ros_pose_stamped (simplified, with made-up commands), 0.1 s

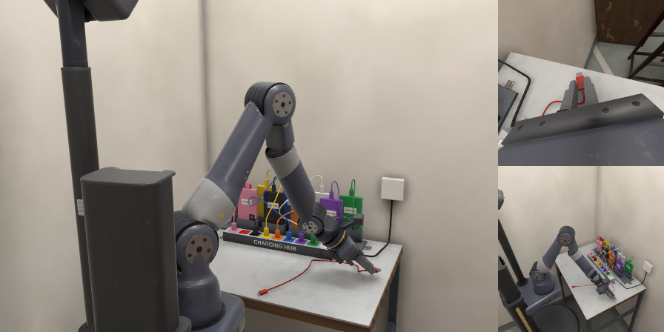R 401 -389 36, 28 -68 -68, -93 -37 -2, 15. Base. Camera -804 -391 590, 94 27 -22, 27 -96 -1
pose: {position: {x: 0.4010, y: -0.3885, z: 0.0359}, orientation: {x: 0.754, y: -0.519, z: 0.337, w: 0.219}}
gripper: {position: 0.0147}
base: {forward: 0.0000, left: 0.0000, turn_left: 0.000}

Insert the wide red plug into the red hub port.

pose: {position: {x: 0.4097, y: -0.3661, z: 0.0760}, orientation: {x: 0.736, y: -0.530, z: 0.370, w: 0.202}}
gripper: {position: 0.0077}
base: {forward: -0.0001, left: -0.0001, turn_left: 0.000}
